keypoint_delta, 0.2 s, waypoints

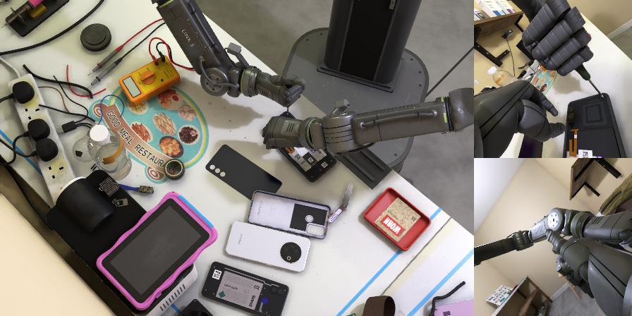R 117 1244 707, 93 -11 35, 33 -15 -93, 0, tips 59 78 67, 19 36 49, 5 34 43, -10 33 39, -23 30 41. L 44 1342 611, -19 98 7, 92 21 -33, 6, tips 12 -26 105, 13 -52 105, 5 -37 62, -8 -34 56, -18 -33 50. Base. Camera 1380, -3 92 39, 100 3 0

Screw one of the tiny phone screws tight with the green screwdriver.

R500501502500498500500498500t495503500i499501498m499503500r500501500l500501499 L501500500504501498496500501t500500499i500499500m500500501r500500501l500500500 B500500500
